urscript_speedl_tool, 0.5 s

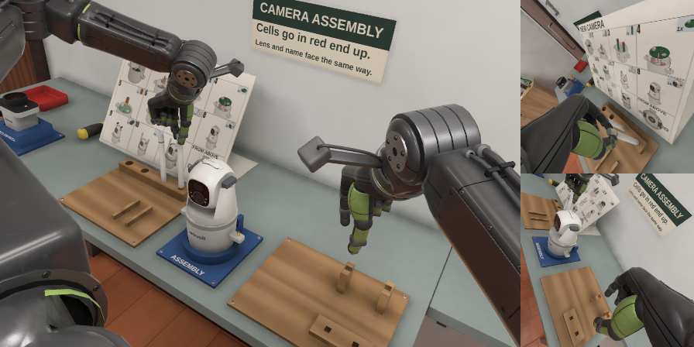R 150 371 432, 1 100 0, -3 0 100, 24, tips 15 20 125, 15 74 126, 6 44 74, -10 41 66, -21 39 59. L -147 446 798, 0 100 0, 59 0 -81, 1, tips 15 -34 124, 16 -57 125, 6 -44 70, -9 -40 62, -21 -39 55. Base. Camera 608, 4 55 83, 100 -7 0

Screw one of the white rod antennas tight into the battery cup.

speedl(in_tool([0.000, 0.000, 0.000, 0.00, 0.00, 0.00]), a=5) # right
rq_move(191) # right
set_thumb([0.000, 0.000, 0.000]) # right
set_index([0.000, 0.000, 0.000]) # right
set_middle([0.000, 0.000, 0.000]) # right
set_ring([0.000, 0.000, 0.000]) # right
set_little([0.000, 0.000, 0.000]) # right
speedl(in_tool([-0.001, -0.001, -0.052, 0.00, 0.00, 0.00]), a=5) # left
rq_move(255) # left
set_thumb([0.000, -0.003, -0.001]) # left
set_index([0.000, 0.002, 0.000]) # left
set_middle([0.000, -0.001, -0.008]) # left
set_ring([-0.001, -0.001, -0.008]) # left
set_little([-0.001, -0.002, -0.004]) # left
set_base([0.000, 0.000, 0.000])
